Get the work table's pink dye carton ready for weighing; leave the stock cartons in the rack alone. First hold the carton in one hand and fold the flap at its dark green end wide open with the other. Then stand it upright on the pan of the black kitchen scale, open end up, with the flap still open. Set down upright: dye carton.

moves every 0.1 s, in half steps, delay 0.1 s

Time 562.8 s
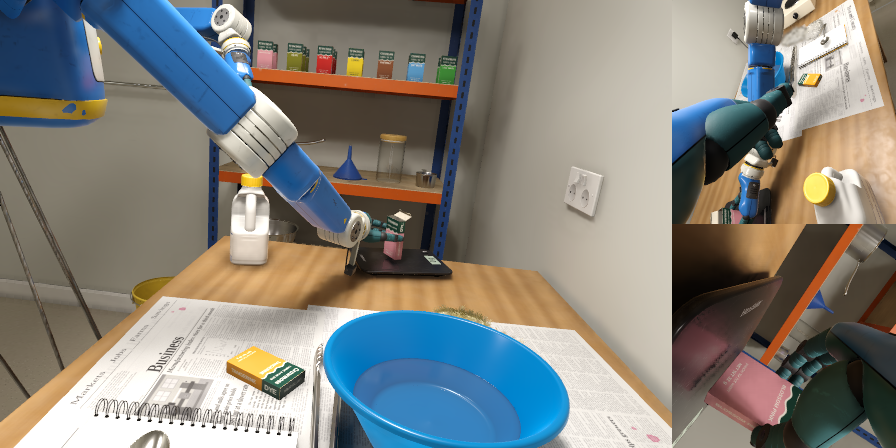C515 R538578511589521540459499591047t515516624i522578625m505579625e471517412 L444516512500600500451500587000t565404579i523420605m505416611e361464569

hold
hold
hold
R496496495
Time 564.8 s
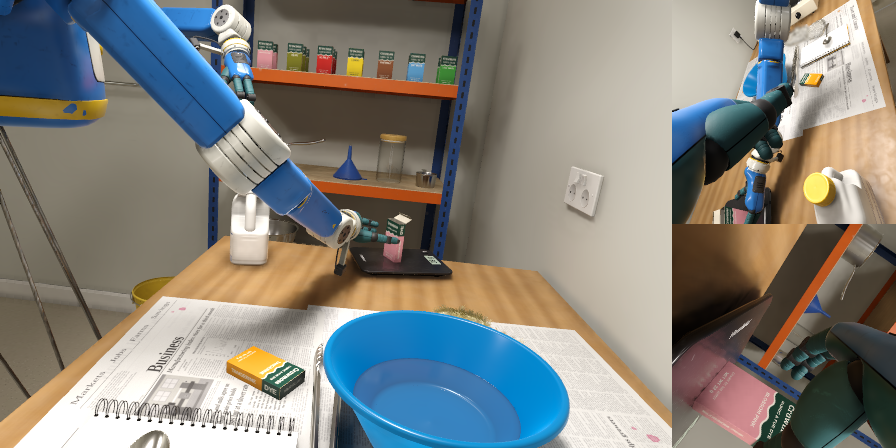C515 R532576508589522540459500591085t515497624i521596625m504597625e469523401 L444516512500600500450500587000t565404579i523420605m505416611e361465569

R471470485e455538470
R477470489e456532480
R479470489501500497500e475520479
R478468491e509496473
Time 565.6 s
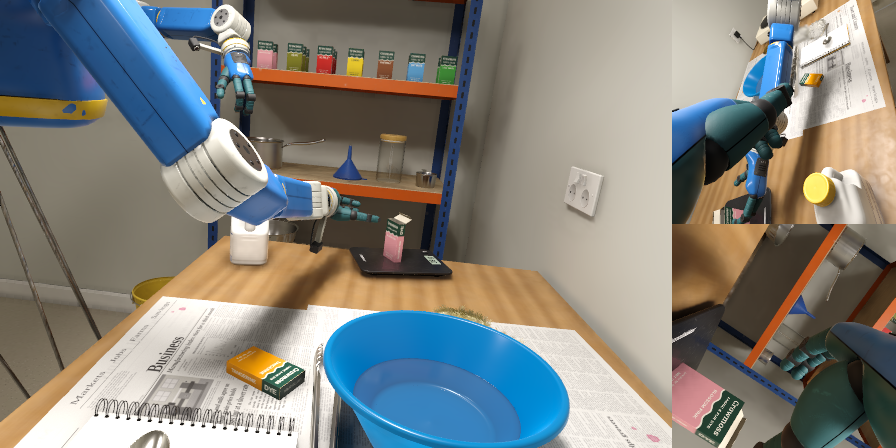C515 R519562503589520540459500591085t515497624i521596625m504597625e467525385 L444516512500600500450500587000t565404579i523420605m505416611e361465569

R468460484e538456481
R484478491
hold
hold
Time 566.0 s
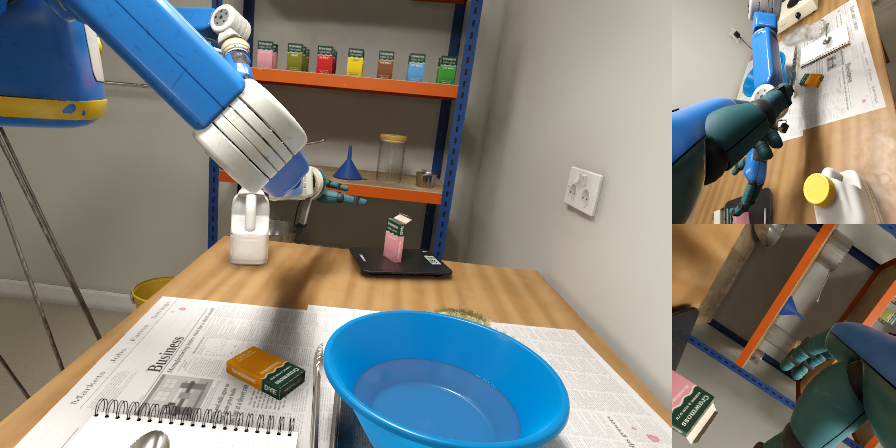C515 R512554499589521540459500591085t515497624i521596625m504597625e476516379 L444516512500600500450500587000t565404579i523420605m505416611e361465569

hold
hold
hold
hold
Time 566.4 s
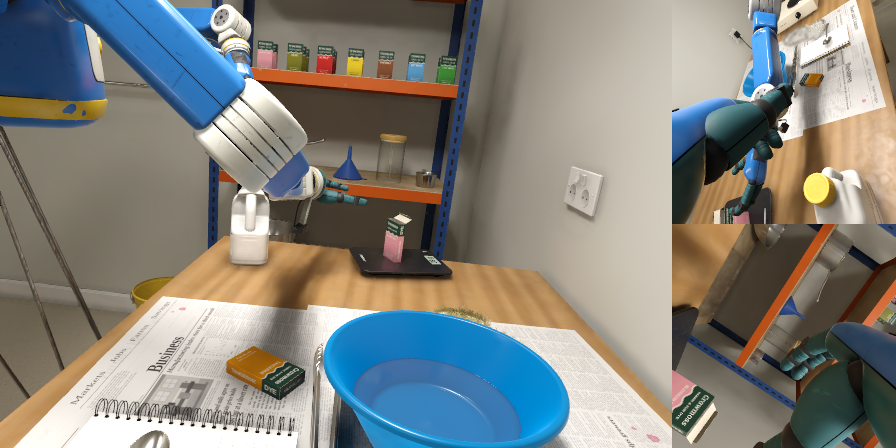C515 R512555499589521540459500591085t515497624i521596625m504597625e476516379 L444516512500600500450500587000t565404579i523420605m505416611e361465569

R499496496
hold
hold
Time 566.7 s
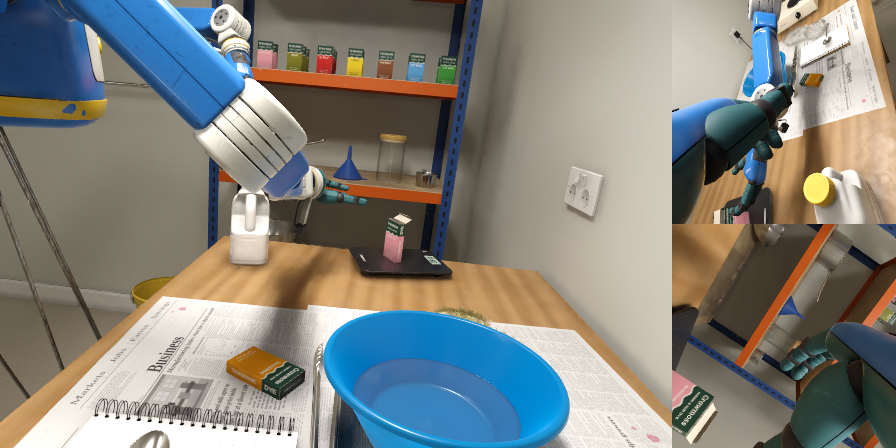C515 R512554499589521540459500591085t515497624i521596625m504597625e476516379 L444516512500600500450500587000t565404579i523420605m505416611e361465569

hold
hold
hold
hold
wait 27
done
